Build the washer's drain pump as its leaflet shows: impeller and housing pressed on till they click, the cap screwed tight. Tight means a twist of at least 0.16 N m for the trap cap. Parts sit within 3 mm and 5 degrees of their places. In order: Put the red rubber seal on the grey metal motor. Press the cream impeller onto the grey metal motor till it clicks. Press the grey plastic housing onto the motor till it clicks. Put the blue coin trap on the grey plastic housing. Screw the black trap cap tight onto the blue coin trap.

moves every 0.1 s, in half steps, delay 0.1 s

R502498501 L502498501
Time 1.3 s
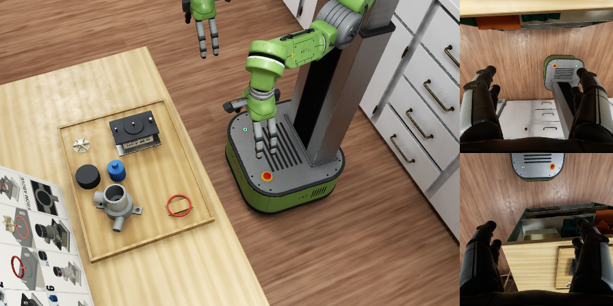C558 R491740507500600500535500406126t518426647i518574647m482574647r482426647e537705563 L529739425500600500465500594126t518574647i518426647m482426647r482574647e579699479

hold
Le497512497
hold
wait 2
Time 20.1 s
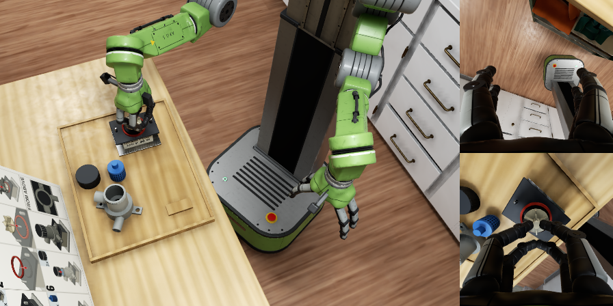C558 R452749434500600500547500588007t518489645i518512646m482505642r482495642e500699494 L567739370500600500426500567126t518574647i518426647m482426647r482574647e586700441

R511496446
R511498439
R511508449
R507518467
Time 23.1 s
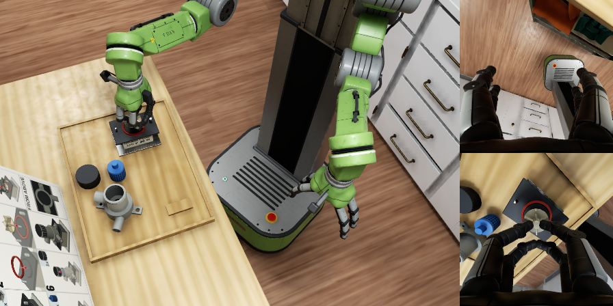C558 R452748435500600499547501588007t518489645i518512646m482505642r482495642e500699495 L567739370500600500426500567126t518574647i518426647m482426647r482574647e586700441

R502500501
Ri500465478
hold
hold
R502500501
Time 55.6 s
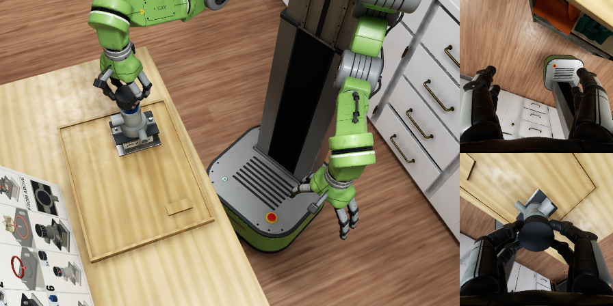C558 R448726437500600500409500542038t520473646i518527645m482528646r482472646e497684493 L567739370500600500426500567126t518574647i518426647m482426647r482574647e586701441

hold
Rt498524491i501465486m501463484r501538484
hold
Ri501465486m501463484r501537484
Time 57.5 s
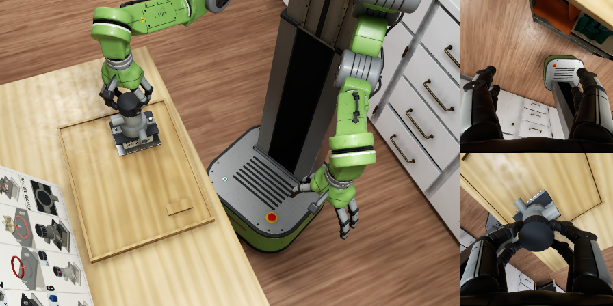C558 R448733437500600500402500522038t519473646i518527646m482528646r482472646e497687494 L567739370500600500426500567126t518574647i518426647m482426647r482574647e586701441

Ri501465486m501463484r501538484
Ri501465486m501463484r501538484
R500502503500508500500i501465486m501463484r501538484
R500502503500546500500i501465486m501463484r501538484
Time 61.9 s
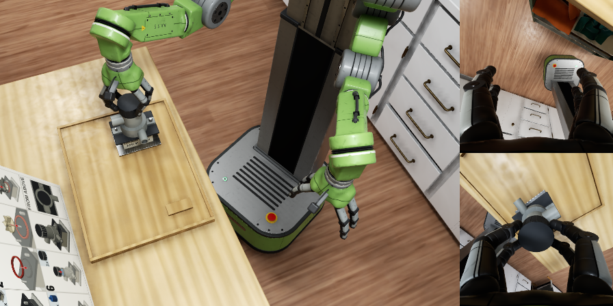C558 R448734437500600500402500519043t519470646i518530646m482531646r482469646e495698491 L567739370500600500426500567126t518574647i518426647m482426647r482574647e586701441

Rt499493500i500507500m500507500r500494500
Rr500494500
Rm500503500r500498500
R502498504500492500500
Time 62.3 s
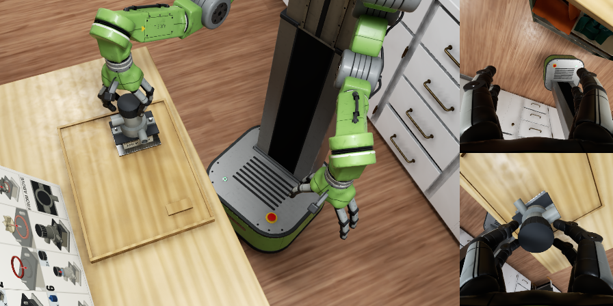C558 R448734437500600500402500519056t518464646i518536646m482537646r482463646e495698491 L567739370500600500426500567126t518574647i518426647m482426647r482574647e586701441

R502498504500454500500m500499500
R502500504500412500500
R502498501499388502500
R502498501499384502500
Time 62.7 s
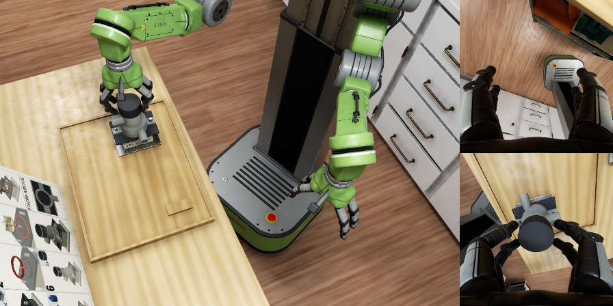C558 R448734437500600500403500477057t518463646i518536646m482537646r482463646e496697492 L567739370500600500426500567126t518574647i518426647m482426647r482574647e586701441

R502498501500384500500
R500500503500384500500
R500498503500384500500
R500498503500386500500
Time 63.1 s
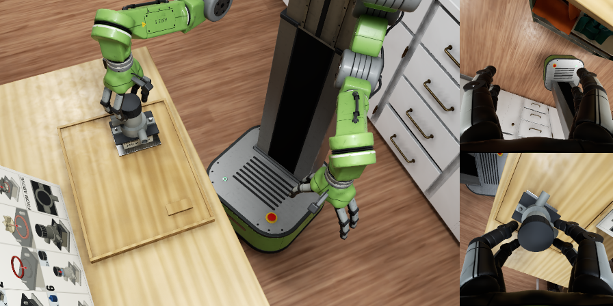C558 R448734437500600500452500412057t518463646i518536646m482536646r482463646e497693493 L567739370500600500426500567126t518574647i518426647m482426647r482574647e586701441

R502498501500386500500
R502500501500384500500
R502500501500384500500
R502498501497384500500e500496500
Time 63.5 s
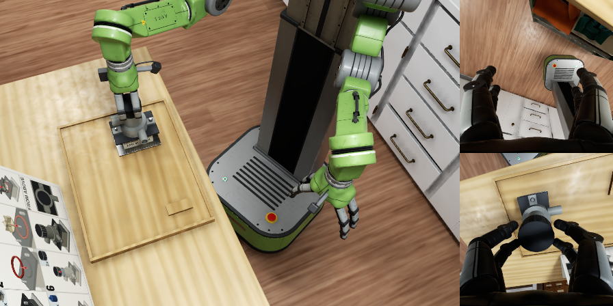C558 R448734437500600500532500405057t518463646i518536646m482536646r482463646e497689494 L567739370500600500426500567126t518574647i518426647m482426647r482574647e586701441

R500498503497384500500
R500500503500384500500e498502499
R500498503500386500500e498504496
R502498501500386500500
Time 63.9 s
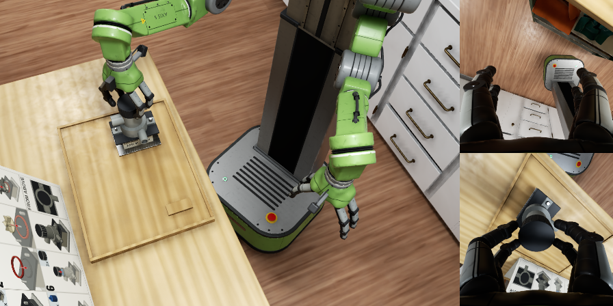C558 R448734437500600500592500460057t518463646i518536646m482536646r482463646e498688494 L567739370500600500426500567126t518574647i518426647m482426647r482574647e586701441

R502498501499384502500
R502500501499384502500
R502500501500384500500
R500498503500384500500
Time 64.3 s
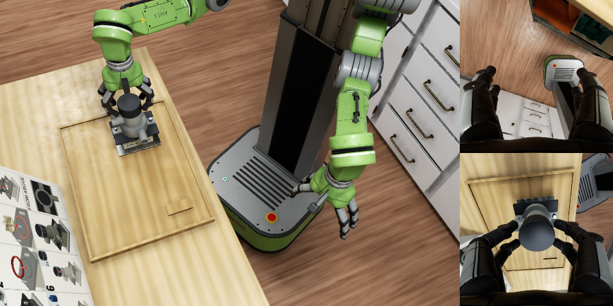C558 R448734437500600500591500541057t518463646i518536646m482536646r482463646e498686494 L567739370500600500426500567126t518574647i518426647m482426647r482574647e586701441

R500498503499384502500
R500498503499384502500
R502498501500384500500
R502498501500384500500
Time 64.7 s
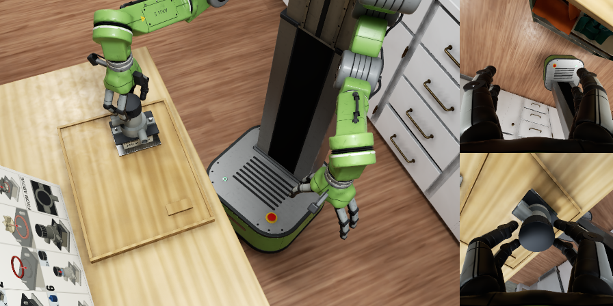C558 R448734437500600500531500595057t518463646i518536646m482536646r482463646e498683495 L567739370500600500426500567126t518574647i518426647m482426647r482574647e586701441

R502500501500384500500
R500500503497384500500
R500498503497384500500
R500498503500384500500
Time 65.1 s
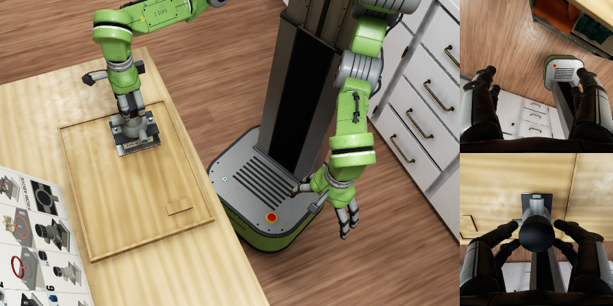C558 R448734437500600500451501587057t518463646i518536646m482536646r482463646e498683495 L567739370500600500426500567126t518574647i518426647m482426647r482574647e586701441

R502498501500384500500
R502500501500392500500
R502500501500430500500
Re497530497
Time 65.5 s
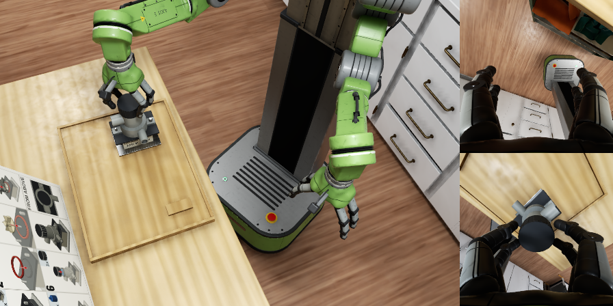C558 R448734437500600500404500527057t518463646i518536646m482536646r482463646e498683494 L567739370500600500426500567126t518574647i518426647m482426647r482574647e586701441

R500498503
Rt500502500i500498500m500498500r500502500
Rt500508500i500492500m500492500r500508500
Rt500508501i500492501
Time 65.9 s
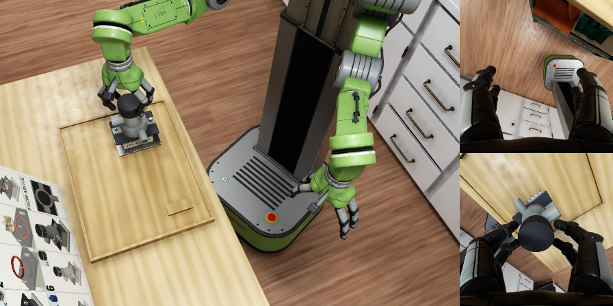C558 R448734437500600500402500522055t518464646i518536646m482536646r482464646e498685494 L567739370500600500426500567126t518574647i518426647m482426647r482574647e586701441

Rt500507499i500490499m500490499r500511499
Rt500516495i500477493m500476493r500524493
Rt500525490i500464485m500464485r500536485
Rt500526490i500463484m500462484r500537484
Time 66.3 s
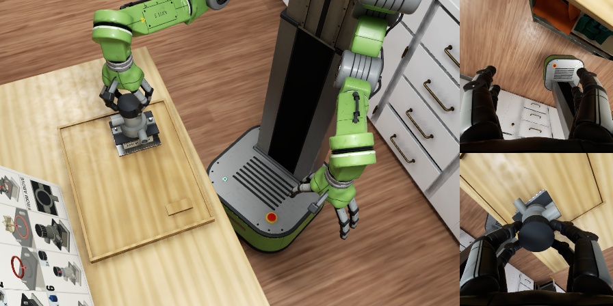C558 R448734437500600500403500522041t518471646i518528646m482529646r482471646e498685494 L567739370500600500426500567126t518574647i518426647m482426647r482574647e586701441

Rt500525491r500536485
Ri500465485m500464485
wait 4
R502496501
hold
hold
R500496500499544502500
R500496500499588502500
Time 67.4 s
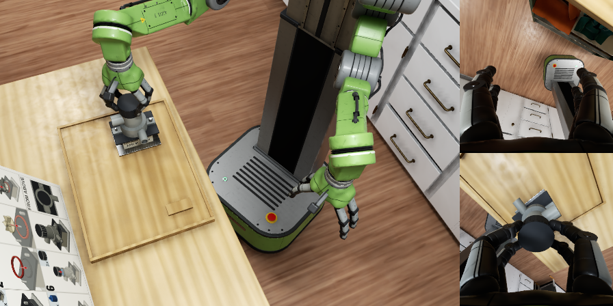C558 R448734437500600500403500525039t519472645i518527646m482528646r482472646e498685494 L567739370500600500426500567126t518574647i518426647m482426647r482574647e586701441

R500496500500608500500
R500496500500610500500
R500496500500610500500
R500496500500610500500
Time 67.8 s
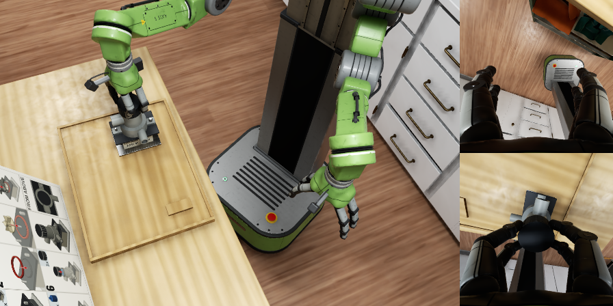C558 R448734437500600500447500585039t519472645i518527646m482528646r482472645e497689494 L567739370500600500426500567126t518574647i518426647m482426647r482574647e586701441

R500496500500610500500
R500496500500610500500
R500496500500610500500e500510497
R500498500500610500500
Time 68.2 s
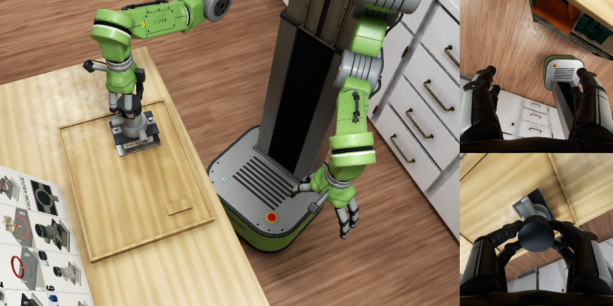C558 R448735437501600500524500597039t519473645i518528646m482528646r482472645e497693493 L567739370500600500426500567126t518574647i518426647m482426647r482574647e586701441

R500498500502610501500e497500497
R500498500502610501500e498496499
R500498500500610500500e500496500
R500498500500610500500e498498499
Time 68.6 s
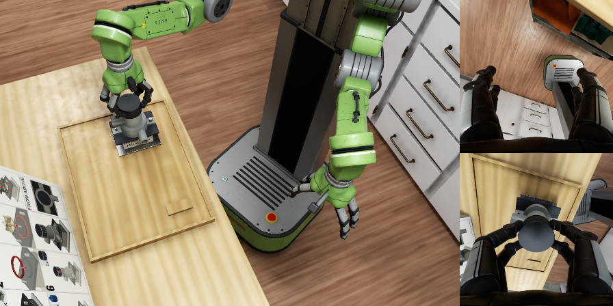C558 R448735437500600500586500552039t519473645i518528646m482528646r482472645e497694493 L567739370500600500426500567126t518574647i518426647m482426647r482574647e586701441

R500498500500610500500e498496499
R500498500500610500500
R500498500500610500500e495504496
R500498500500610500500e497500497
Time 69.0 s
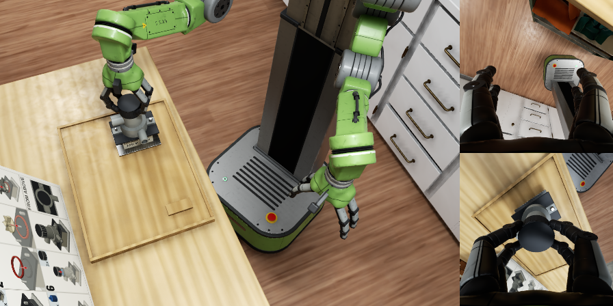C558 R448735437500600500597500475039t519473645i518528646m482528646r482472645e497694493 L567739370500600500426500567126t518574647i518426647m482426647r482574647e586701441

R500498500500610500500e497498497
R500498500500610500500e497498497
R500498500500610500500e497498497
R500498500500610500500e497498497
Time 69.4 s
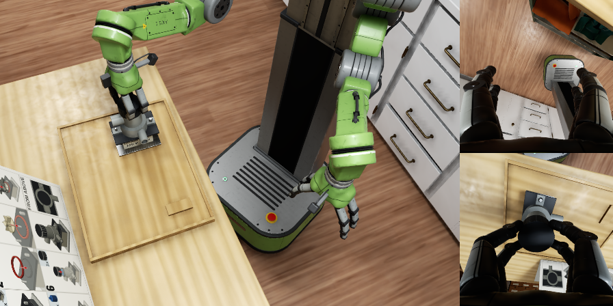C558 R448735437500600500551500414039t519472645i518527646m482528646r482472645e497695493 L567739370500600500426500567126t518574647i518426647m482426647r482574647e586701441

R500498500498610499500e497500497
R500498500498610499500i501465485m501464484r501536485e497500497
R500498500500610500500i501465485m501464484r501536485e498498499
R500498500500610500500i501465485m501464484r501536485e497500497
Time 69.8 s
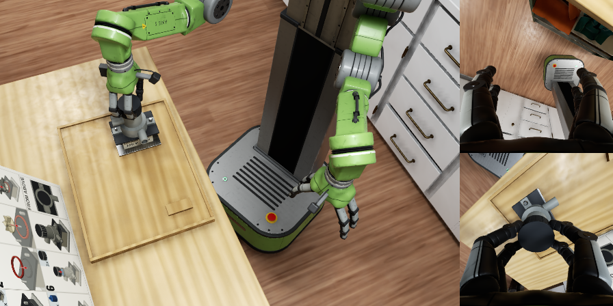C558 R448735437500600500474500403039t519472645i518527646m482528646r482472645e496695493 L567739370500600500426500567126t518574647i518426647m482426647r482574647e586701441

R500498500500610500500i501465485m501464484r501536485e498502499
R500498500500608500500i501465485m501464484r501536485e498500499
R500498500500600500500i501465485m501464484r501536485
R500498500500592500500i501465485m501464484r501536485
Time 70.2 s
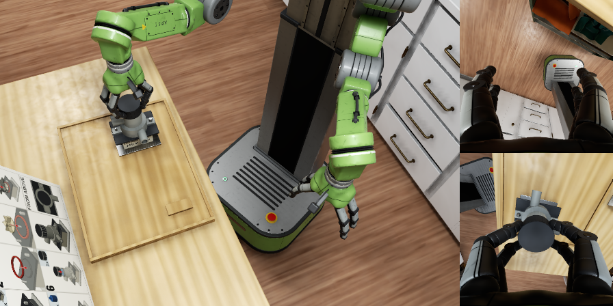C558 R448735437500600500414500450039t519472645i518527646m482528646r482472646e496695492 L567739370500600500426500567126t518574647i518426647m482426647r482574647e586701441

R500498500500578500500i502465485m502464484r502536485e498510499
R500498500499564502500i502465485m502464484r502536485
R502498501499548502500i502465485m502464484r502536485
R500498500500538500500i502465485m502464484r502536485
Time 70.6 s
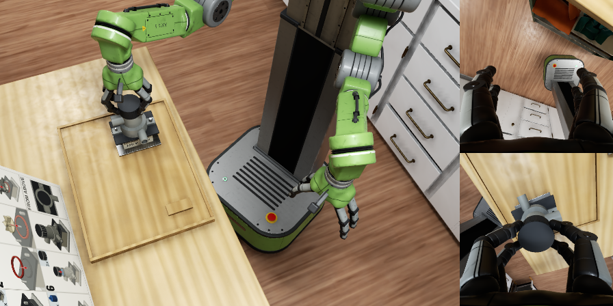C558 R448735437500600500400500500039t519472645i518527646m482528646r482472645e496697492 L567739370500600500426500567126t518574647i518426647m482426647r482574647e586701441

R500498500500528500500i502465485m502464484r502536485
R500498500500522500500i502465485m502464484r502536485
Ri502465485m502464484r502536485
R500498500500506500500i502465485m502464484r502536485
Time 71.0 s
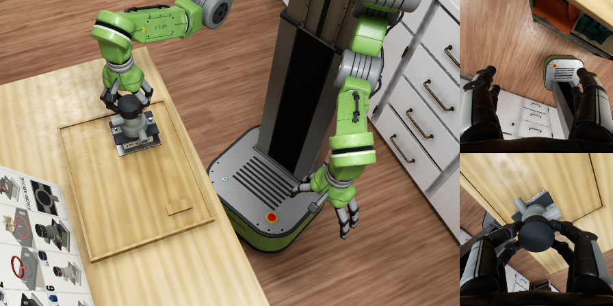C558 R448735437500600500402500519039t519472645i518527646m482528646r482472646e496698492 L567739370500600500426500567126t518574647i518426647m482426647r482574647e586701441

Ri502465485m502464484r502536485
Ri502465485m502464484r502536485
R502500501i502465485m502464484r502536485
Ri502465485m502464484r502536485
Ri502465485m502464484r502536485
Ri502465485m502464484r502536485
R502498501500500500500i502465485m502464484r502536485
Ri502465485m502464484r502536485
Ri502465485m502464484r502536485
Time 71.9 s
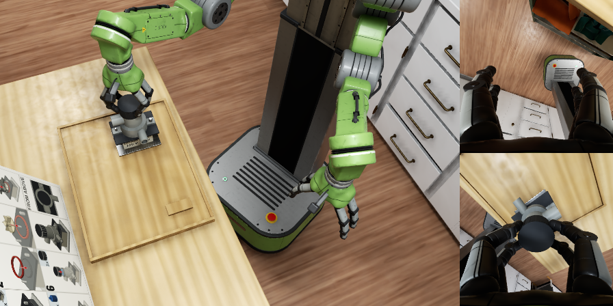C558 R448735437500600500402500519039t519472645i518527646m482528646r482472645e496698492 L567739370500600500426500567126t518574647i518426647m482426647r482574647e586701441

Ri502465485m502464484r502536485
Rt499523492i502466486m502465485r502534486
Rt499511497i501483495m501482495r501517495
Rt500499500i500500501m500500501r500500501
Ri500501500m500501500r500499500
R502500501t500499500i500501500m500501500r500499500
Rt500499499i500501499m500501499r500499499
Rt500497500i500502500m500502500r500497500
Rt500494500i500506500m500506500r500494500
Rt500495501i500508501m500507501r500493501
Ri500505501m500505501r500496501
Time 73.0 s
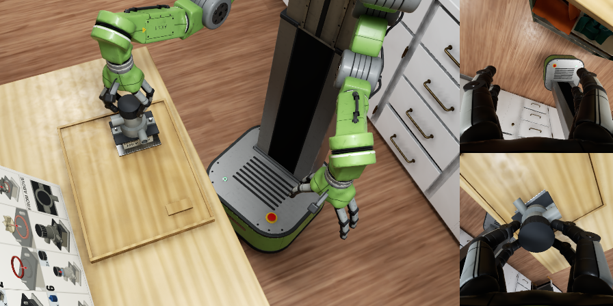C558 R448735437500600500402500519051t519466646i518533646m482534646r482466646e496698492 L567739370500600500426500567126t518574647i518426647m482426647r482574647e586701441

Rm500501500
R499484502500494500500t500494500i500505500m500505500r500495500
R497460500500484500500t500489501i500510500m500510500r500490500
R492434494497470500500t500489500i500510500m500511500r500490500
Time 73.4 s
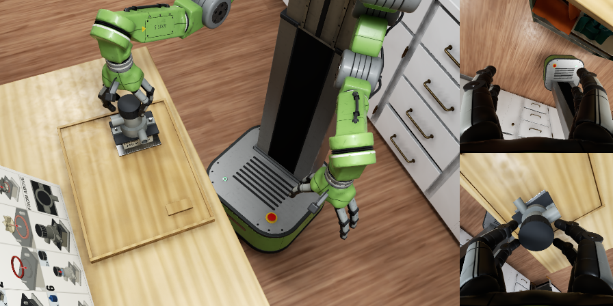C558 R448733437500600500401500516061t519461646i518539647m482539647r482461647e496698491 L567739370500600500426500567126t518574647i518426647m482426647r482574647e586701441

R487420487498460499500
R487426484500460500500
R489446488500468500500
R494470492500482500500r500499500
